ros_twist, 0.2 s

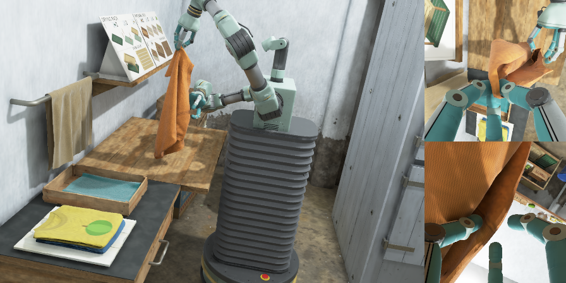R 394 202 1080, 6 97 -25, -100 6 0, 36, tips 0 -26 147, 22 13 147, -23 13 147. L 466 226 1364, 34 -15 -93, -79 -58 -20, 0, tips 0 9 148, 5 -5 148, -4 -5 148. Base. Camera 106 1920 1593, 9 -93 -35, -98 -14 11

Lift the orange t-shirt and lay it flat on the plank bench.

right_twist: {linear: {x: 0.001, y: 0.044, z: -0.011}, angular: {x: 0.00, y: 0.00, z: 0.00}}
right_gripper: {position: 0.037}
right_thumb: {thumb_x: 0.000, thumb_y: 0.000, thumb_z: 0.000}
right_index: {index_x: 0.000, index_y: 0.000, index_z: 0.000}
right_middle: {middle_x: 0.000, middle_y: 0.000, middle_z: 0.000}
left_twist: {linear: {x: 0.000, y: 0.000, z: 0.000}, angular: {x: 0.00, y: 0.00, z: 0.00}}
left_gripper: {position: 0.042}
left_thumb: {thumb_x: 0.000, thumb_y: 0.000, thumb_z: 0.000}
left_index: {index_x: 0.000, index_y: 0.000, index_z: 0.000}
left_middle: {middle_x: 0.000, middle_y: 0.000, middle_z: 0.000}
cmd_vel: {linear: {x: 0.000, y: 0.000}, angular: {z: 0.00}}
